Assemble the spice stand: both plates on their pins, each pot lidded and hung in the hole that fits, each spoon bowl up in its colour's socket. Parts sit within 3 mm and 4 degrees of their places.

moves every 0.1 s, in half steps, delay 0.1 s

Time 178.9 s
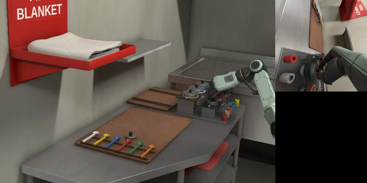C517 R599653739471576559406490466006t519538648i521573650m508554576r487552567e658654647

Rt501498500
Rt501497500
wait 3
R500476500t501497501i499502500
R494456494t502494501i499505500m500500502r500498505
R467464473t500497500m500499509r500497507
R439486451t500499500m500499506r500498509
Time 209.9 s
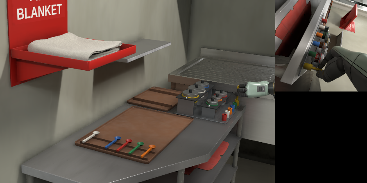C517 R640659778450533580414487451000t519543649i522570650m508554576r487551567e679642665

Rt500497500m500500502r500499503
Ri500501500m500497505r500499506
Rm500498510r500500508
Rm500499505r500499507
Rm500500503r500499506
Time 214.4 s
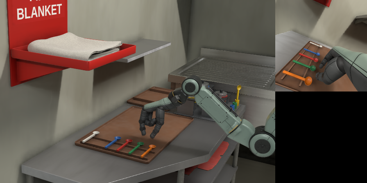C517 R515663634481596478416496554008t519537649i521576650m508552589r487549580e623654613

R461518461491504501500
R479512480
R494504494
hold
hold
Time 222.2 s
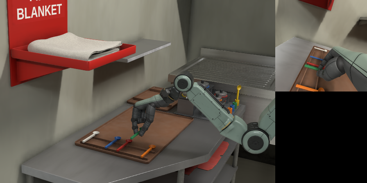C517 R512652630480595475417497555000t520546649i522568650m508554576r487552568e618651614

R559456568515490499500
R567476575518488498500
R570488578520488497500
R568494577520488497500
R570500578520488497500
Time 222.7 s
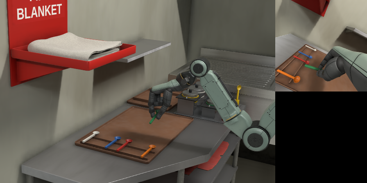C517 R530645651483598490411489545000t520546649i522568650m508554576r487552568e624653621

R570498578520488498500
R570498578520488498500
R570498578520488497500
R568498577520488497500
R568498577520490498500
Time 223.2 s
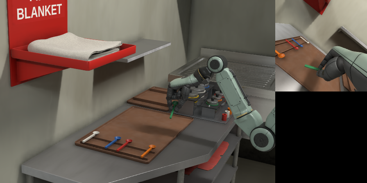C517 R550645673485599508407483531000t520546649i522568650m508554576r487552568e634656628

R570498578520490498500
R570498578520488497500
R570498578520488497500
R570498578520490498500
R568500577520490498500
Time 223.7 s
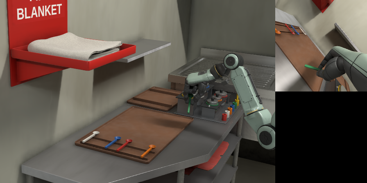C517 R569644696484595525404479517000t520546649i522568650m508554576r487552568e644657634

R570500578520488497500
R570498578520488497500
R570498578520490498500
R570498578520490498500
R570498578520488498500
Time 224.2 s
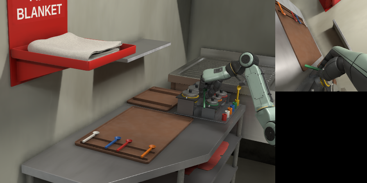C517 R589643719481589541402479502000t520546649i522568650m508554576r487552568e652655641

R570500578520488497500
R570500578520490497500
R570498578520490498500
R570500578520490498500
R570500578522490499500
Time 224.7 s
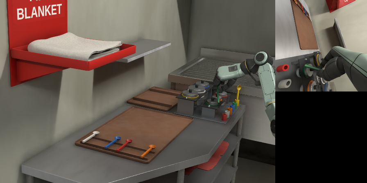C517 R608643742477581555403481486000t520546649i522568650m508554576r487552568e660652651

R570500578520490498500
R572498579520488497500
R570506578520490497500
R567520575518492498500
R556530562513494498500
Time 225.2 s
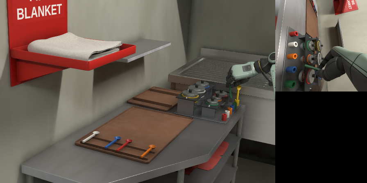C517 R627644764471570566405486473000t520546649i522568650m508554576r487552568e670645662

R540534544509496499500
R521526524
R508512507
hold
hold
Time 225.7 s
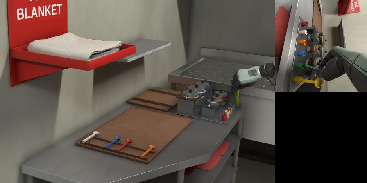C517 R633649770470567568405488471000t520546649i522568650m508554576r487552568e672643665

hold
R499508504
R498516506499500502500
R498512506
R498506506
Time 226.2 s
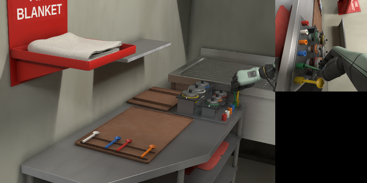C517 R633652771470567568405487471000t520546649i522568650m508554576r487552568e672643665

R498502506
R499502504
R499502504
R499504504502498501500
R500504500504498501500
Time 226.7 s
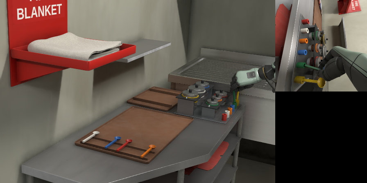C517 R632653773469567568405487470000t520546649i522568650m508554576r487552568e672642665

R501502496504498501500
R502502494507498505500
R505502493509496505500
R506506489513494507500
R505508487516492508500
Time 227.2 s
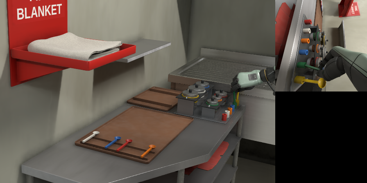C517 R633653771464560572407486466000t520546649i522568650m508554576r487552568e673645662

R507508487518490509500
R507508487519488511500
R507508487520488509500
R506510489520490509500
R506514489518492509500
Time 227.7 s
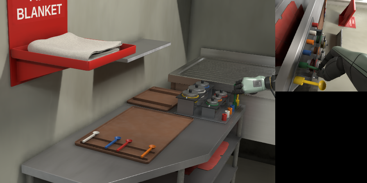C517 R634655768452542577413485454000t520546649i522568650m508554576r487552568e676648657

R506518489517494506500
R502516494511496504500
R501516498
R500512500
R500508500500502500500
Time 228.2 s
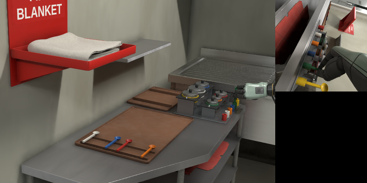C517 R635659766448534579415486450000t520546649i522568650m508554576r487552568e676649655

R498504499
hold
R500500500
hold
Rt500506498i501494498
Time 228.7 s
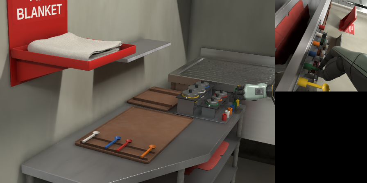C517 R635659766449534579414486451000t520546649i522568650m508554576r487552568e676650654

Rt500502499i500498499
Rt500499500i500501500
hold
Rt500499500i500501500
Rt500499500i500501500
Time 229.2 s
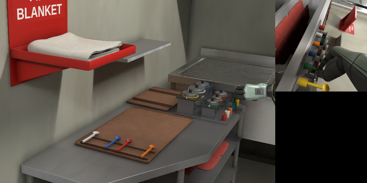C517 R635659766449534579414486451000t519544649i522570650m509554576r487552568e676650654

Rt500497500i499503500
Rt500496500i499504500
Rt500496500m500500502r500499503
Ri500501500m500498508r500498507
Rm500499505r500497508
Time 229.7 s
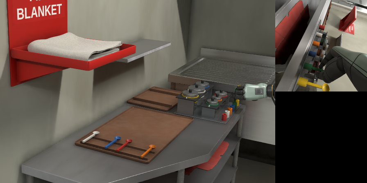C517 R635659766449534579414486451005t519540649i521574650m509554578r487550571e676650654

Ri500499500m499499508r500498508
Rm499500506
Rm500500506r500500503
Rm500500503
Rm500500502r500500501
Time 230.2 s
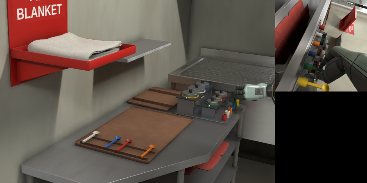C517 R635659766449534579414486451004t519540649i521573650m508553588r487548579e676650654

R501498496t500499500i500501500
R512490479t500497500i499503500m500500501
R518476462
R496450456496502501500i500502500
R465434456490504499500
